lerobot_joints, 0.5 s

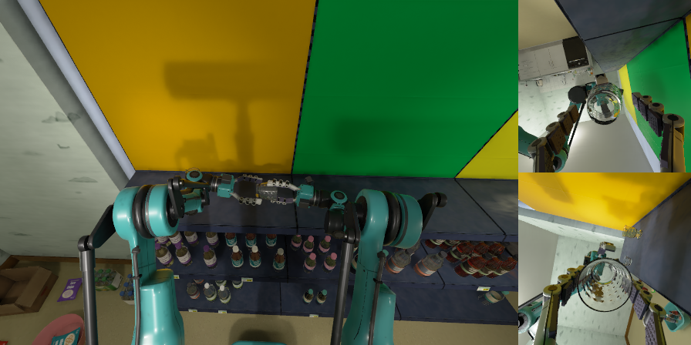R joints 10 47 149 90 90 0, 601 -23 192, 18 98 0, 0 0 -100, 76. L joints 9 46 137 80 99 88, 601 20 192, 0 -98 -17, 100 0 -1, 98. Torso joints 486. Camera 60 3 799, 73 3 -68, 4 -100 0
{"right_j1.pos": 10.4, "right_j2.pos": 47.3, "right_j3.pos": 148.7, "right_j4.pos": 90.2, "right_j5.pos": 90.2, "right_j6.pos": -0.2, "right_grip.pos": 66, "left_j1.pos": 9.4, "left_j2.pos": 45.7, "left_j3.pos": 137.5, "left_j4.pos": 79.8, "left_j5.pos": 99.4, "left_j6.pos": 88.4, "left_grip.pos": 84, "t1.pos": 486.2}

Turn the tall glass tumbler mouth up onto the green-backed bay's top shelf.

{"right_j1.pos": 18.3, "right_j2.pos": 44.2, "right_j3.pos": 135.2, "right_j4.pos": 73.9, "right_j5.pos": 97.4, "right_j6.pos": -5.3, "right_grip.pos": 57, "left_j1.pos": 15.1, "left_j2.pos": 45.6, "left_j3.pos": 125.3, "left_j4.pos": 67.2, "left_j5.pos": 107.9, "left_j6.pos": 72.9, "left_grip.pos": 85, "t1.pos": 486.3}
